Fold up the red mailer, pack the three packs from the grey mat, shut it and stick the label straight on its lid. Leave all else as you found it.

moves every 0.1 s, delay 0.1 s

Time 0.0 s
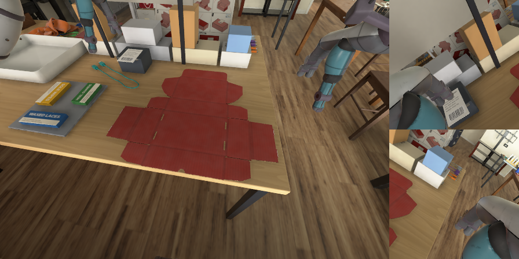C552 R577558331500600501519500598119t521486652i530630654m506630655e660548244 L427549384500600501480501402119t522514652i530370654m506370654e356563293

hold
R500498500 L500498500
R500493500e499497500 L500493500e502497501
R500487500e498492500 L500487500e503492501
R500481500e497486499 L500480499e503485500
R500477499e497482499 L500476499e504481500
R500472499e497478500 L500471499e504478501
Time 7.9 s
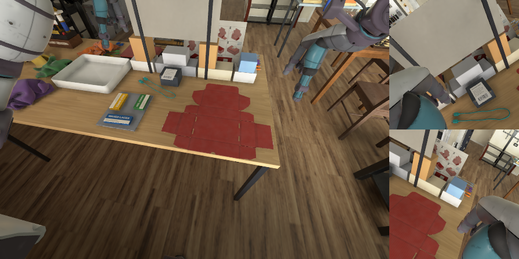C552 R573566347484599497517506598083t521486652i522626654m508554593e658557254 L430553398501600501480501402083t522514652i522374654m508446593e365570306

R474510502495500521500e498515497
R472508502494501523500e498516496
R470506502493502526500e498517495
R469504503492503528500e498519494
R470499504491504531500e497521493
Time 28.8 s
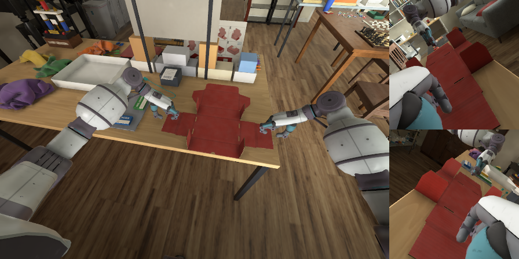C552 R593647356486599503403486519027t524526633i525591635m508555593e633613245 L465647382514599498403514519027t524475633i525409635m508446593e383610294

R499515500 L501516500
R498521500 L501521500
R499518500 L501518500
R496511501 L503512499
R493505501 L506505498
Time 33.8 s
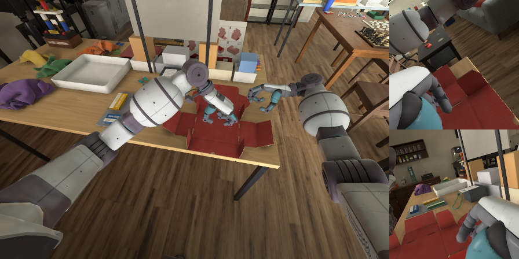C552 R575629386436563455431480570027t524526633i525591635m508555593e610603285 L527628358499600500402499519027t525475634i525409635m508446593e415613311

hold
hold
Lt500500501i500499502m500500501
Lt500506509i500491511m500499514
Lt501519518i501476518m498487538
Lt501531517i504470515m497452555
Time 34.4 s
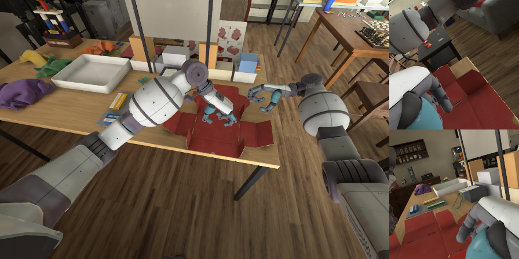C552 R575629386436563455431480570027t524526633i525591635m508555593e610603285 L527628358499600500402499519034t525479640i524402644m508446603e415613311

Lt498530508i505477506m498429543
Lt497518500m500441519
Lt497507499i502494499m501472503
Lt498504499m500491499
hold
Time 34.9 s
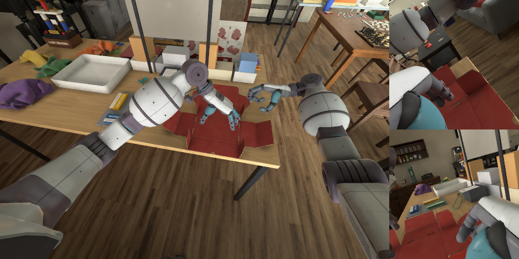C552 R575629386436563455431480570027t524526633i525591635m508555593e610603285 L527628358499600500402499519119t522513652i529371654m506373655e415613311

hold
Rt504503501i499504502m500500501 Lm500499500
Rt532519504i499523509m499499518
Rt555544494i502556504m497536555
Rt555565476i506567491m497601552
Rt525573461i510551482m499624513
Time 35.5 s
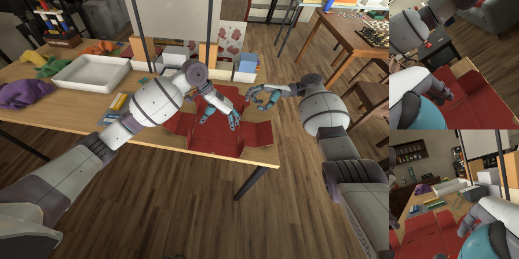C552 R575629386436563455431480570024t558544637i524620644m507558621e610603285 L527628358499600500402499519119t521514652i530372654m506370654e415613311

Rt492562461i511529481m501588480
Rt485535477i508514487
Rt487514491m500512488
Rt493503500m500508492
Rt496502500 L500505499t500497501i500502500m500504500
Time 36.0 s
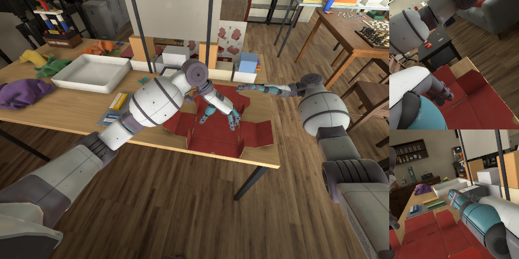C552 R575629386436563455431480570033t577627591i537677620m506684631e610603285 L527628358499600500402499519119t521514652i530372654m506370654e415613311

L500514499i500502501m500502501
L499522498t500490503i500505502m500503501
L498524499t500498500i500499499m500503500
R496504500496501500500 L498523499t500497500i500501499m500506499
R490510500490503501500 L499522499t500497500m500504500
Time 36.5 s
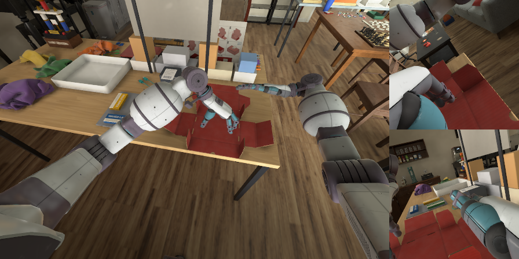C552 R575629386436563455431480570035t573628591i538678619m506689626e610603285 L527635358499600500402499519111t522507654i529378656m506374655e414616308

R484515499484504503500 L500521498t500495500i501500498m500505500
R482517499482505503500 L501519498t500495500i501502498m500505500
R481518498483504503500 L502517499t500496500i500504498m500505500
R482520498483504503500 L502516499t500496500i500500499m500505500
R484524496483504503500 L502517498t500496500i500502500m500505500
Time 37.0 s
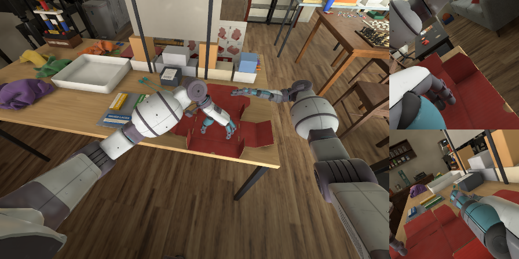C552 R568635385431548446436496577035t573628591i538678619m506689626e605606286 L527645357499600500402499519098t522501653i530384655m506382654e414619305

R485530494483504503500 L502517499i500503500m500501500
R489528491486502503500 L501513499t500491501i500509501m500503500
R494517488 Lt500484501i500513501m500505501
R499505487501498500500e507509487 Lt500500499i500501500m500499501
R503500487507495499500e511507487 Lt500501500m500499501
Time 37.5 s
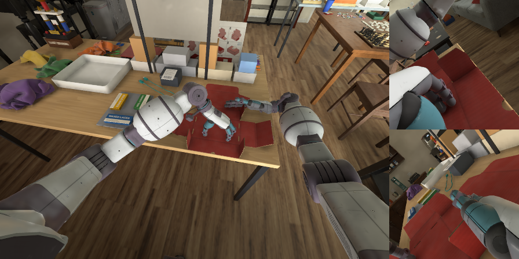C552 R561646381427530439439512579035t573628591i538678619m507690626e600610286 L528649357501600500402501519089t521497654i530387655m506388654e414621304

R503499488510493499500e509504491 Lt500498500i500502500m500501501
R503502488512492498500e507505492 Lt500496500i500503500
R503501488514492498500i500499501e506504491 Lt500497500i500502500m500500501
R502502489515492498500m499498502 Lt500498500i500501500
R502503489515492499500m499498503 Lt500499500m499499501
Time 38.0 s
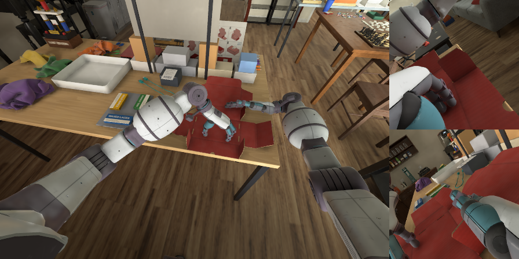C552 R563646376434543439432500573036t573628591i538678619m506691624e604611282 L528649357501600500402501520088t521496653i530388655m506388654e414621304

R501504489515493499500 Li499500500
R501505488515495499500
R499506486516496499500m501497504
R497507484515496499500
R496508483515496500500 Lt501500500
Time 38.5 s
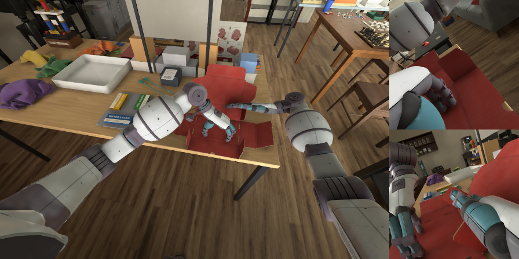C552 R564647371440561447425482564035t573628591i538677620m506691624e607615275 L528649357501600500402501520088t521496653i530387654m506388653e414621304

R495510483513496501500m500498502
R494511483510495502500
R494511485507495502500m500498502
R495511485506495502500m500497503
R496512486505495503500
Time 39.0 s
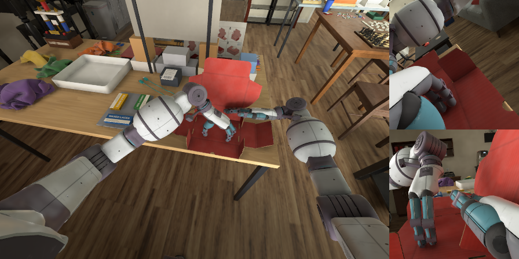C552 R562650364443571459422467553035t573628591i538677620m507690626e609622265 L528649357501600500402501520088t521496653i530387654m506388653e414621304

R496513486504494503500m499498502
R497514488502495502500
R497514490501497501500
R499513493 L498502500t501496501i500503501m500504501
R499512496 L496487498t501492501i500506501m500505501
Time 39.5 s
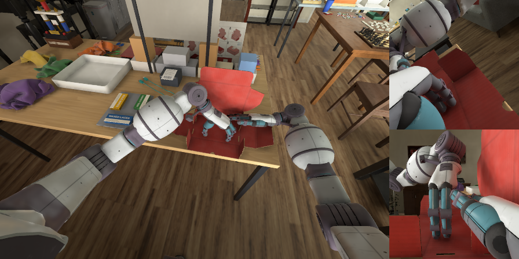C552 R561653358443573462420460544034t573628591i538677620m507689626e609626261 L528649357501600500402501520088t521496653i530387654m506388653e414621304

Rm498498503 L497471494502499502500t501485500i500511500m500509500
L501459488505500500500t501478499i500515499m500509499
Rm497497504 L507462478509500498500t500482498i500512499m500509499
L513470470513500497500t499506500i500497500m500500501
Rm497496505 L517478466516500497500t499510500i500496500m500501501
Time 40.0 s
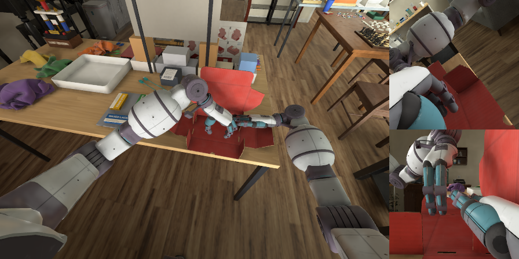C552 R561654357442573463420458543035t573628591i538677620m507691624e609626259 L528636352501600507402500519052t522474653i530404654m506399653e411618305

Rm497496505 L520481465517501496500t499507501i500499500m500502501
L524485467517501496500t500498500i500505500m500504500
Rm497495505 L530491470517500496500t500497500i500501500m500501500
L537499475516500496500t501490499i500505499m500502499
Rm497496505 L542506482514500497500t500498500i500503500m500503500
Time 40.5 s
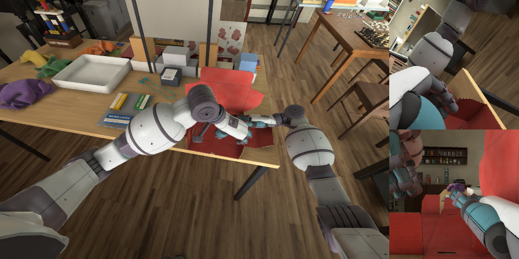C552 R561654357443573463420458543035t573628591i538677620m506690625e609626259 L539626336506593536402500519058t521481653i530403655m506402655e413623301

Rm498496505 L536508489511501498500t500497500i500505500m500505500
Rm498497504 L520505496m500504500
Lt500498500m500501500
Lt500489498i500506499m500503499
L500502501t500501500i500499500m500500501
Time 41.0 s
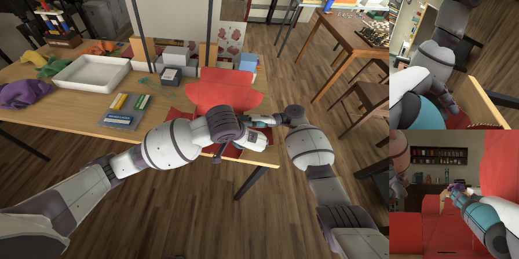C552 R560654357443573463420458543035t573628591i538677620m506690626e609626259 L552627331509586549402499519048t522476653i530408654m506407654e422627299

Lt500496500i500504500m500503500
Rm498496505 Lt500505501i500498501m500501500
L501502502m500501500
L502502502
Rm498497503
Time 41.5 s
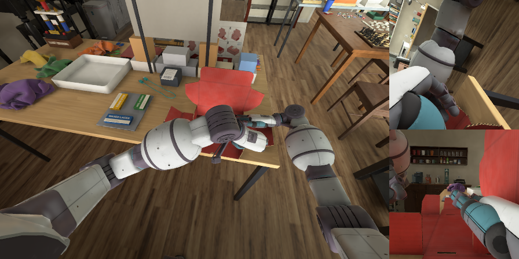C552 R561654357443573464420458543035t573628591i538677620m506690626e609626259 L552628331509586549402500519044t522474653i530410655m506409654e422627299

hold
Rm498497503
Rm499496504 L500501501
L500502501t500499500i500502500m500502500
L500509500m500501500
Rm498496504 L500518500t500493499i500505499m500502499
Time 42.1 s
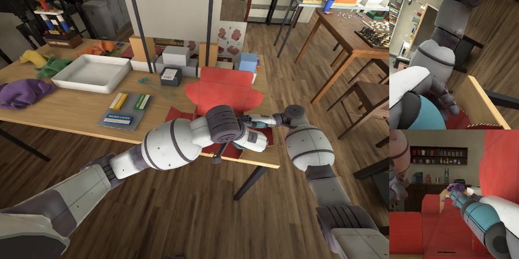C552 R561654357443573464420458543034t573628591i538677620m507689626e609626259 L553628332510587549402500519045t522475653i530409655m506409655e422628299

Rm498498503 L499524499t500498500i500503500m500503500
L499525499501501500500t500496500i500505500m500505500
L500524499i500504500
L500525499t500496500i500505500m500505500
L500524499500501499500i500505500m500505500
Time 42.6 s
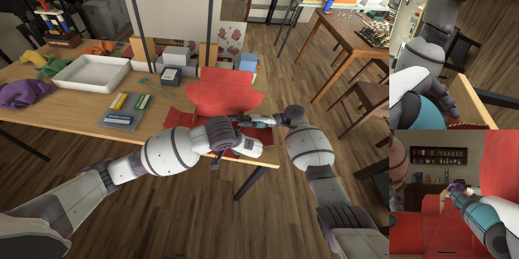C552 R561654357443573464420458543035t573628591i538677620m507690625e609626259 L552638331510586550402499520034t522470653i530416655m506414654e419630294

Rm497496505 L500523499t499497500i500505500m500505500
L499516500t499497500i500503500m500504500
Lt500496500
L500502501t500496500
Rm498497504 Lt500498500i500503500m500501500
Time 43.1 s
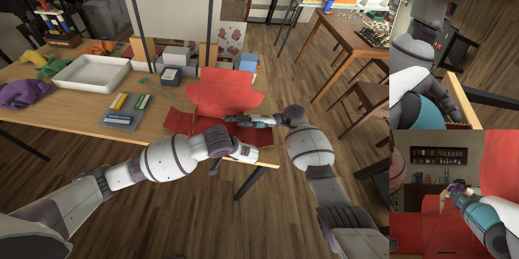C552 R561654357443573464420458543035t573628591i538677620m506690626e609626259 L552647330511586550402500521024t521465653i530422655m506421654e416632290

Lt500501500i500501500
Rm498498502 Lt500498500i500504500m500504500
Rm498496505 Lt500496500i500505500m500505500
Rm498496504 Li500505500m500505500
Rm497497503 Lt500496500i500506500m500505500
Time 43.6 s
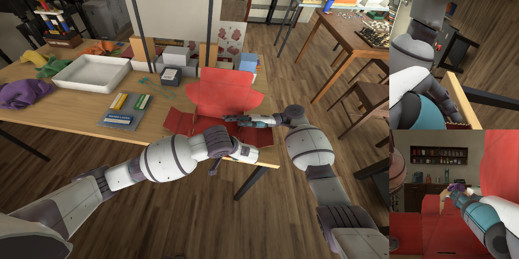C552 R561654357443573464420458542035t573628591i538677620m506691625e609626259 L552647330511586550402500521016t522462653i530426655m506425654e416632290

Rm497494506 Lt500496500i500505500m500505500
Rm497497503 Lt500496500i500506500m500505500
Lt500496500i500501500m500505500
Lt500496500m500505500
Rm498499500 L501500502501500500500t500496500
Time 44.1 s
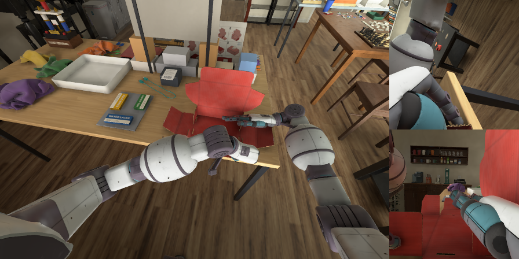C552 R560653358443574464419458542034t573628591i538677620m506687629e609626260 L552647330511586550402500521003t522456653i530433655m506433655e416632290

Rm498499499 L501496504507500499500t500496499i500505499m500501499
Rm498499498 L501490507513500497500t501487495i500511496m500504497
Rm498501497 L502488509518500496500t502478491i499516493m500508495
Rm498501496 L503488511519500496500t501477491i499517493m500509496
Rm498498499 L504488515514500497500t501476491i499515494m501509496
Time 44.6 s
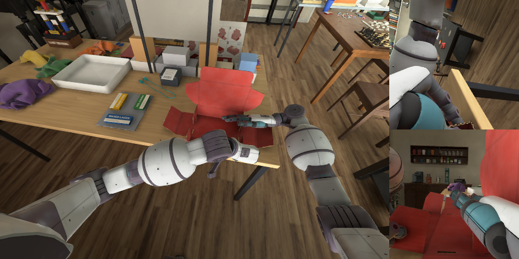C552 R561654357443574463419459542035t573628591i538677620m506689625e609626259 L552643332513577562402500521000t523453653i530435654m506434654e414633288

Rm498498500 L504489520t500477491
L505490523497500501500
Rm499498503 L505493522488500503500
Rm499498504 L505494521483500504500
L503496518481500504500
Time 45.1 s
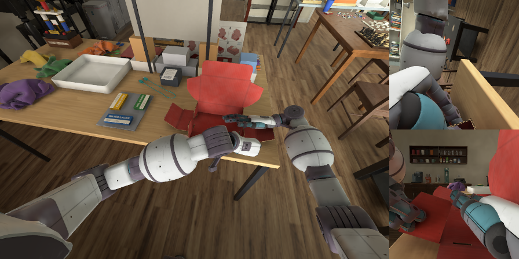C552 R560655356443573462420459543035t573628591i538677620m505690621e608626259 L554638340514574566402500521000t524453653i530435654m506435654e417630293

R501507502503500499500t501499501m500498504 L503496518480499504500
R501510504511500497500m500498504 L503498519480499504500t498477491i499516493m500507497
R502512505516500496500m500498504 L504499521480500505500
R501513505518500496500t506496503m500498503e504505488 L504499521481500505500t499477491m500506497
R501513505519500496500t508495504m501500501 L503497516487499503500
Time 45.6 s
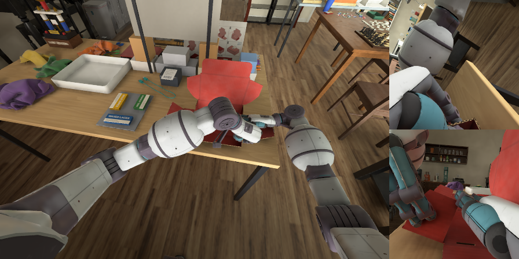C552 R561656359444577469419457540030t566632589i538677620m505688626e608626259 L555639346508592538402500522000t526453653i529435655m506436654e424623304

R502512505519500495500t510494504m501502499 L501497509494499501500
R501509502515500496500t511493504m501502498
Rt511493505 L500496503
Rt512492505
Rt512492506
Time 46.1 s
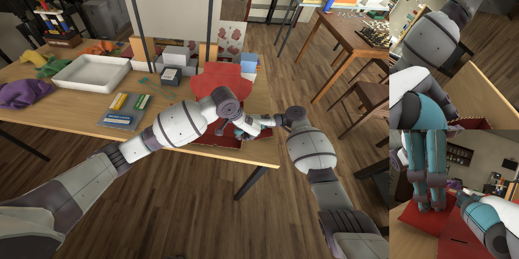C552 R562658363447584486418453533031t566631589i538677620m506689626e610627256 L556639348506596527402500521000t528452653i529435655m506436653e428621308

Rt514491506 Lt496477491
R498503498t517490505 Lt497487495i500509496m500504498
R499490502t518490504 Lt500499500i500501500m500501500
R498475507504498496500t516492502 L499500502503499499500t500501500i500499500m500499501
R495467511503496492500t511494501 L499505497510499498500m500499500
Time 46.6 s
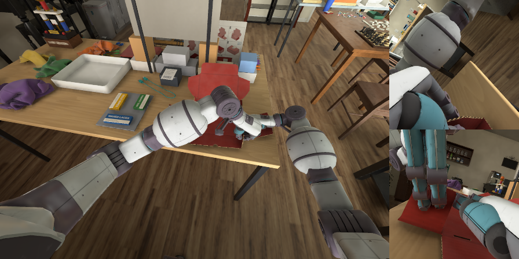C552 R562658364447584486418454533037t572626596i538677620m506689626e609627256 L556638348506596527402500521000t528453653i529434655m505436654e428621308

R491463514500494488500t511496498 L498509491516499497500t499501500m500499500
R487465514498492484500t496504496 L498509488519498496500i500499500m500499500
R486467515496492482500t492507496 L498508488520498496500t500504499i500495499m500496499
R485468515495492481500t489507498 L499509488520499496500t497509500i500490500m501490500
R485469515495492482500 L499509488519499496500t495511500i501489500m500487500
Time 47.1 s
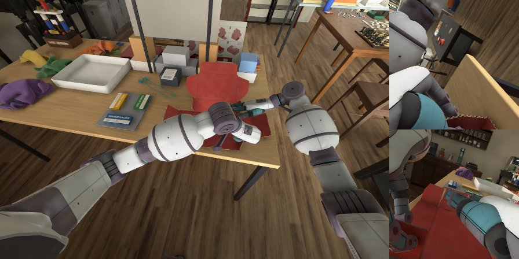C552 R558642370468593480407474525038t579624593i538677620m506689626e611617270 L555640346509586550402500518003t528456653i529432654m505433654e422626300

R485469514495492482500 L498510488519498496500t495506500
R488475511496494485500t497501500 L499509489520498496500t497501500m500496500
R493485507498497491500t496502500 L499509489520498496500t498498500
R499496502 L499507490516499497500
Rt501500500 L500505494509500499500
